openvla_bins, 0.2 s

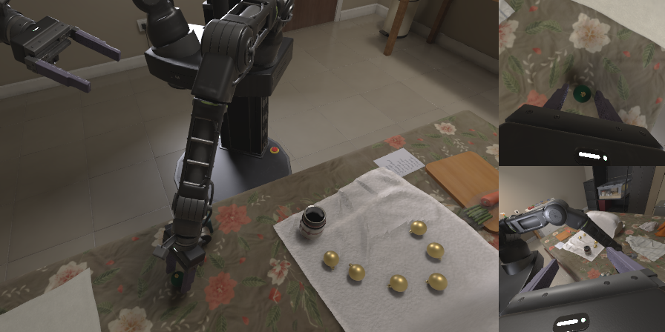R -316 -206 625, 90 41 16, -23 75 -63, 110. L -188 296 780, -23 81 53, -68 -53 50, 60. Camera 798, -3 -68 -74

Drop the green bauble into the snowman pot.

128 128 128 128 128 128 255 127 130 130 126 128 129 140
